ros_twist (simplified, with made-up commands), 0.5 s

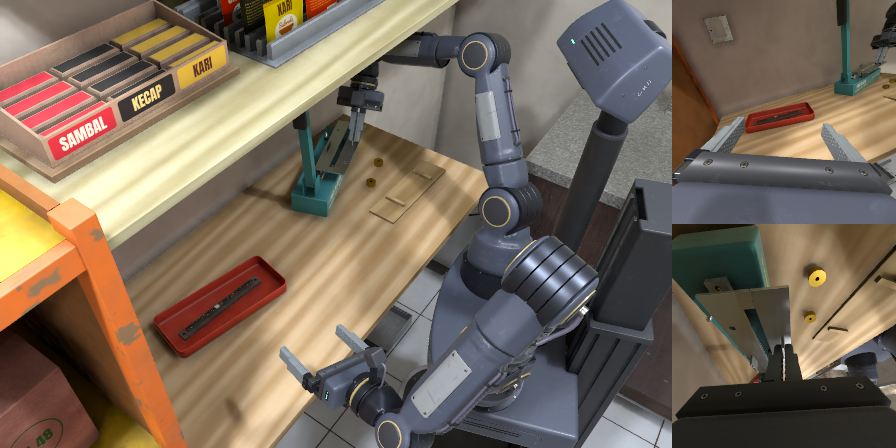R 466 -358 115, 0 57 -82, -100 0 0, 3. L 365 294 153, 81 -58 -13, -59 -76 -28, 110. Base. Camera 176 830 998, 20 -69 -70, -96 -28 0

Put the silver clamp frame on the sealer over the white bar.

right_twist: {linear: {x: 0.012, y: 0.002, z: -0.002}, angular: {x: 0.00, y: 0.00, z: 0.00}}
right_gripper: {position: 0.000}
left_twist: {linear: {x: -0.001, y: 0.000, z: 0.000}, angular: {x: 0.00, y: 0.00, z: 0.00}}
left_gripper: {position: 0.110}
cmd_vel: {linear: {x: 0.000, y: 0.000}, angular: {z: 0.000}}
